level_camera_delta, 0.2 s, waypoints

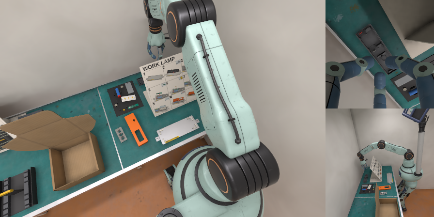R -28 612 641, 4 99 -11, -62 -6 -78, 19, tips 0 -18 147, 15 9 146, -15 9 146. Base. Head -25 63. Camera 785, 0 89 45, 100 0 0

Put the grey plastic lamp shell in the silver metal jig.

R494537495499498500501t500500500i500500500m500500500 B500500500
